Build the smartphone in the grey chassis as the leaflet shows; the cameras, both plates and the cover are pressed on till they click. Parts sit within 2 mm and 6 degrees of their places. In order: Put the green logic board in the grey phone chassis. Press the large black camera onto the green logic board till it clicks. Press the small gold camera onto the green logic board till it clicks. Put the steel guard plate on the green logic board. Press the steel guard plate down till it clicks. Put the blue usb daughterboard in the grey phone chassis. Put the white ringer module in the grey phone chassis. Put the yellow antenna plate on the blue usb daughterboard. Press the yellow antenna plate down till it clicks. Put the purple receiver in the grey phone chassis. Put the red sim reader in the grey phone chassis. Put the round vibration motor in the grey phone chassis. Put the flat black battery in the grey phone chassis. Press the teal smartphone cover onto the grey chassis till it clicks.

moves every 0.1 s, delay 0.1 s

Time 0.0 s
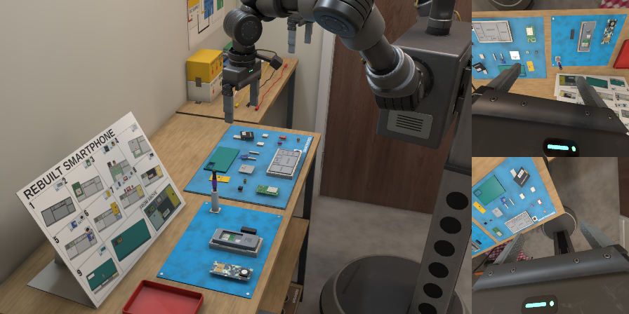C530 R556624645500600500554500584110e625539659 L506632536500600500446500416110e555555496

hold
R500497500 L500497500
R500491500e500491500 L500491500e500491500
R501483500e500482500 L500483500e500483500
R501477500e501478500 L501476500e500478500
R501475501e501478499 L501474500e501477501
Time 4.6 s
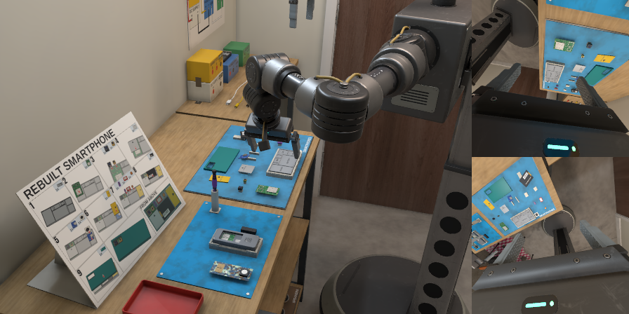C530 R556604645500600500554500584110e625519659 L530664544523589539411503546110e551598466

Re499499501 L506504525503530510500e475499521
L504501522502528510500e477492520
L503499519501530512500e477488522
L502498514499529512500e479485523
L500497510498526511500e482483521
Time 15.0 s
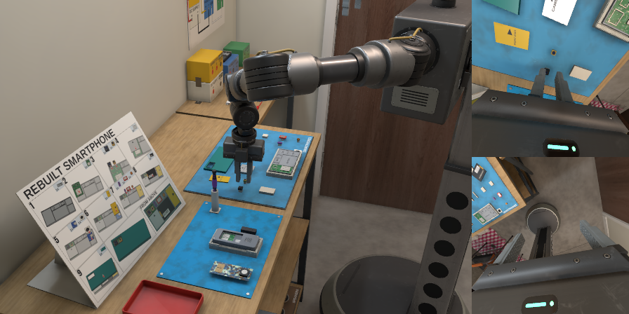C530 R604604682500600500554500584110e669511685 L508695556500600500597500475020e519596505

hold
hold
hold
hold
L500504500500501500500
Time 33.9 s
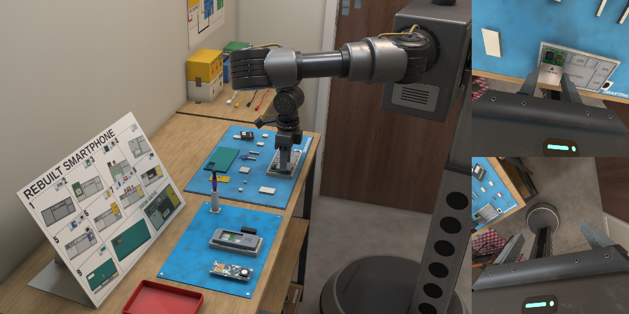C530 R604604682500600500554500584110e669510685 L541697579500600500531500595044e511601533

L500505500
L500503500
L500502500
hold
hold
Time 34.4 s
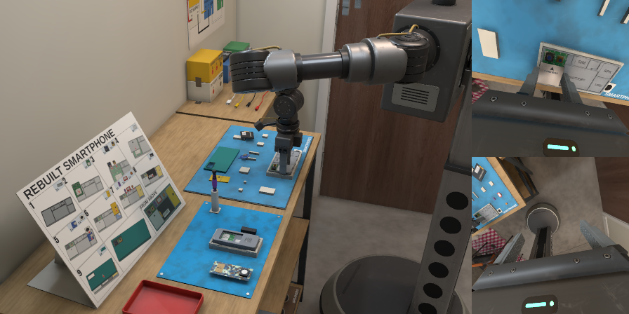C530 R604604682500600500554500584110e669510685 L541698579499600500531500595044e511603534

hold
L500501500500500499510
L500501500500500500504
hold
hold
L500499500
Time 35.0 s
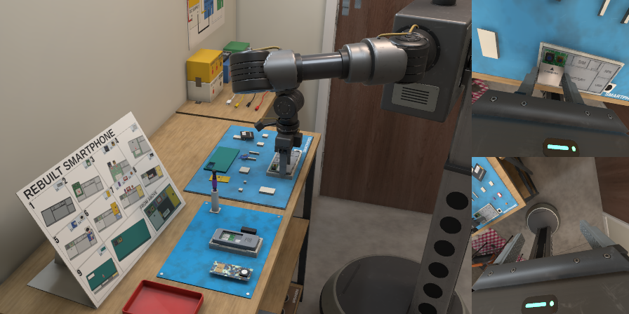C530 R604604682500600500554500584110e669510685 L541699579499600500531500595048e511603534

L500496500
L500495500
L501496500
hold
L500499500
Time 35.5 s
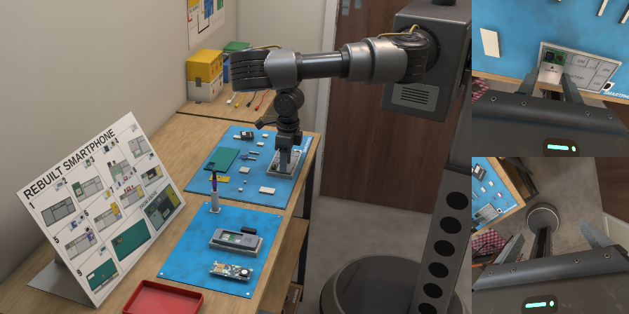C530 R604604682500600500554500584110e669510685 L541697579499600500531500595048e511602533

L500500500500500500472
hold
hold
hold
hold
hold
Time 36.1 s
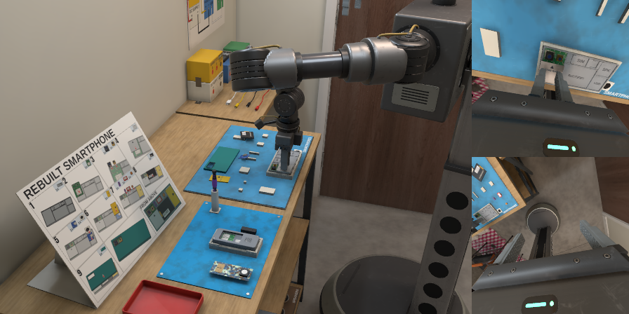C530 R604604682500600500554500584110e669510685 L541697579499600500531500595020e511602533

hold
L500501500
L500503500
L500503500
hold
L500502500
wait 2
L500504500500500499500
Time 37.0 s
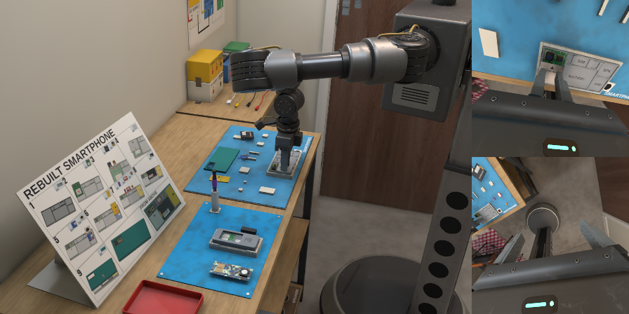C530 R604604682500600500554500584110e669510685 L541698579499600500531500595020e511603533

L500507500
L500509500500500499500
L500510500
hold
L500510500
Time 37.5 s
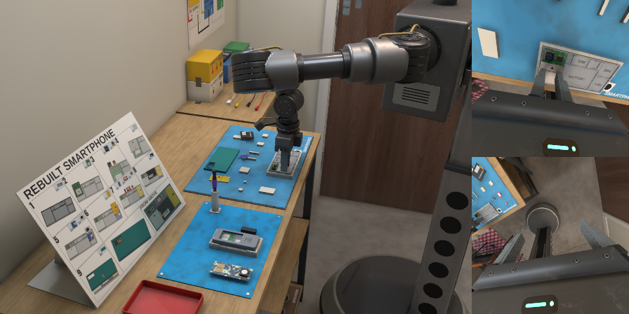C530 R604604682500600500554500584110e668510685 L541698579500600500531500595020e512603533

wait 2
L500506500
L500503500
L500500500500500500500
L500498500
L500497500
hold
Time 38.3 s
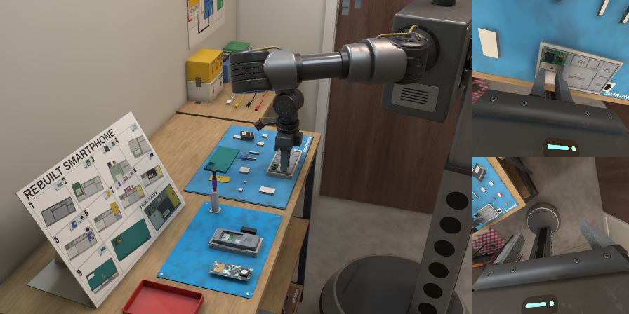C530 R604604683500600500554500584110e669510685 L541698579500600500531500595020e511603533

hold
hold
L500498500
L500496500
L498493502500498500500
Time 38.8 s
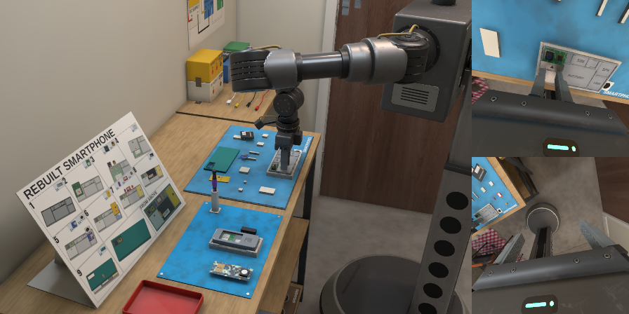C530 R604604683500600500554500584110e669510685 L541697579500600500531500595020e512602533

L495492504499493499500
L487493510498484497500
Re500501500 L480495516497475495500e499491509
L474497522495468494500
L470499524493464493500
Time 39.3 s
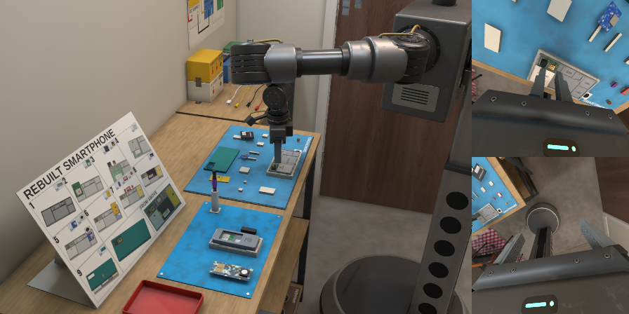C530 R604604682500600500554500584110e669510685 L534693584506600497503503600020e511599535

L469500526492461494500e499497527
L469501525490461495500e499492535
L469500526489462496500
L470500526489463496500e503499541
L473503522489467497500e505500542
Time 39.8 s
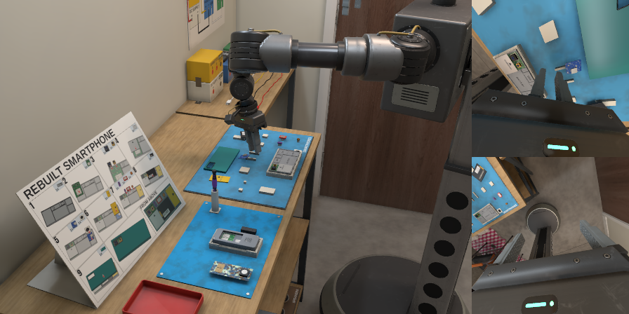C530 R604604682500600500554500584110e669510685 L518693599522597489437522575020e511597551

L476502518490473499500
L485502512493483499500
L493501506496491500500
L497501501
hold
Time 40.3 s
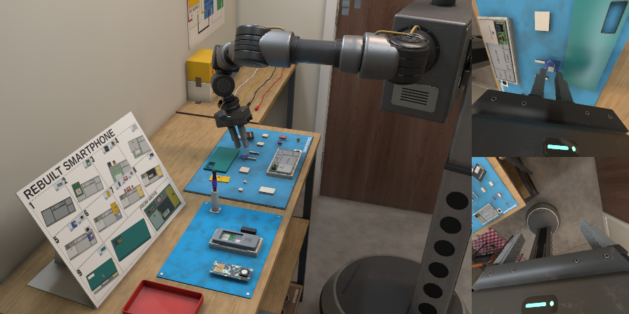C530 R604604683500600500554500584110e669510685 L509694606529595485416533544020e514599568

L500500500
hold
L500501500500499500500
L501505500501499500500
L502509499501499501500
L503511498
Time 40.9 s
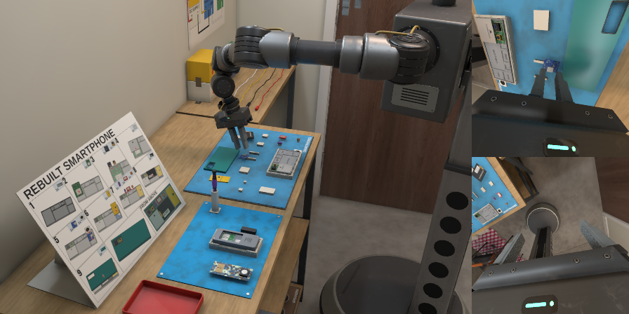C530 R604604683500600500554500584110e669510685 L509696606529595486416532543020e514599568

L504511498
L503509499
L502507499
L502505499
L501504499
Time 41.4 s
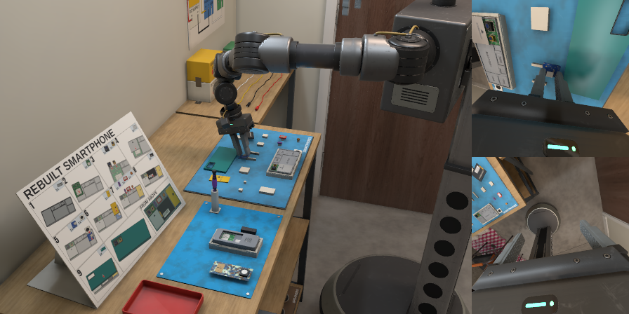C530 R604604683500600500554500584110e669510685 L511701605528595486415531543020e514603567

hold
L500500500
L500499500500500500490
hold
L500500500
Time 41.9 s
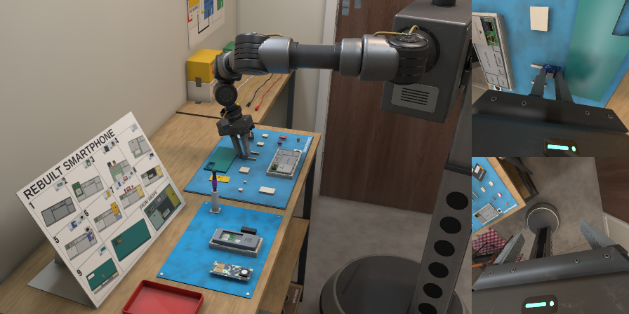C530 R604604683500600500554500584110e669510685 L511701605528595486415531543016e514604567

hold
L501499500
L501496500500500500497
L501492500
L503487500501500501500
L508484500501499502500
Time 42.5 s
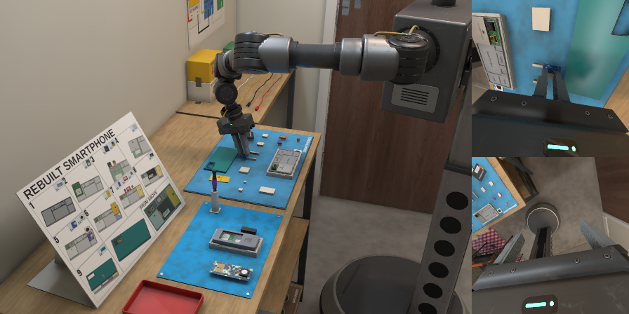C530 R604604683500600500554500584110e669510685 L511700605528595486415531543012e514602566

L520485500501498504500
L532489501502497506500
L541494501503496508500
L546498501504495510500e498499488
L548501500504495510500
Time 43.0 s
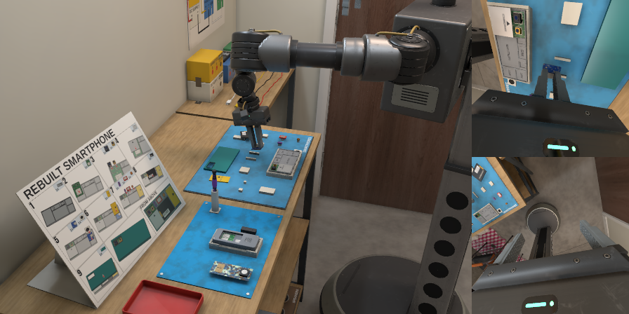C530 R604604682500600500554500584110e669510685 L524693605519598491411521540012e512599557

L549503501504495510500
L544505501504495508500
L537505501503496507500
L524505500502498504500e503501518
L512504500501499502500e502495513
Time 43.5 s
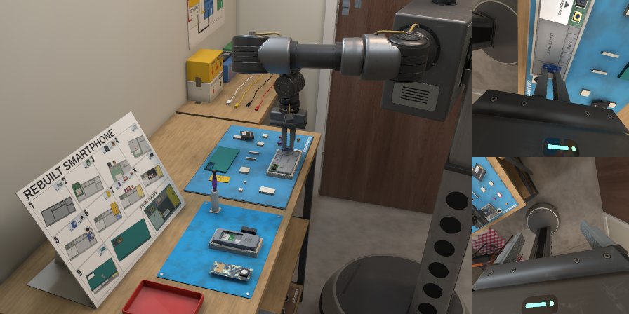C530 R604604683500600500554500584110e668509685 L548695605502600499406502533012e513602562

Le501497506
hold
hold
hold
L500503501
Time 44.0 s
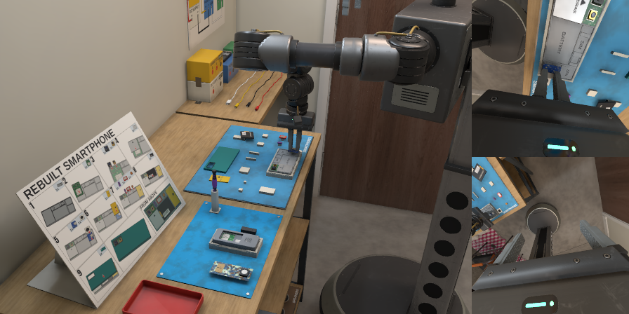C530 R604604682500600500554500584110e669510685 L551696605500600500405500532012e513601566

L500505501
L500505500
L500504500
L500503500
L500502500
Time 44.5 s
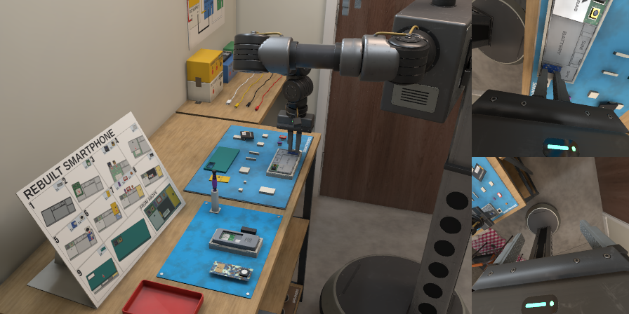C530 R604604683500600500554500584110e669510685 L551698605500600500405500532012e514603566

hold
hold
L500500500
hold
L500500500500500500504
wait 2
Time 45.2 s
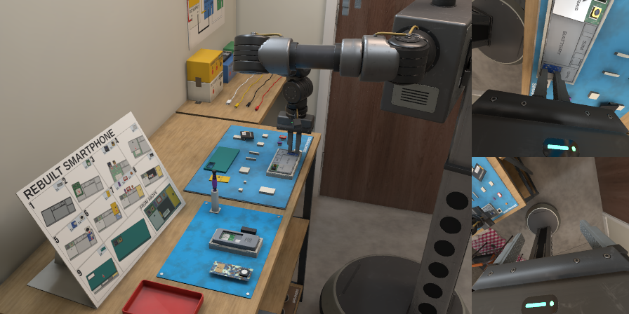C530 R604604683500600500554500584110e669510685 L551699605500600500405500532013e514603566

hold
hold
L500497500
L501494500
L501491501
L502490503500501500518
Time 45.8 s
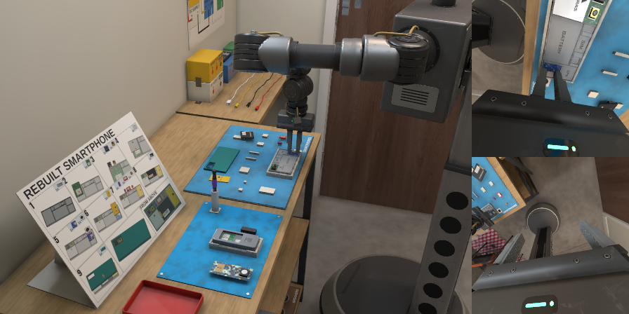C530 R604604683500600500554500584110e669510685 L551697606500600500405500532016e514602566

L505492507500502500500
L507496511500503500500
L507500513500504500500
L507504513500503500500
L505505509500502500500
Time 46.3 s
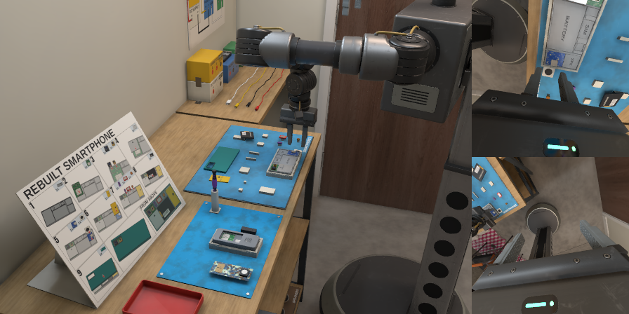C530 R604604683500600500554500584110e669510685 L554695611500600500407500537034e515600571

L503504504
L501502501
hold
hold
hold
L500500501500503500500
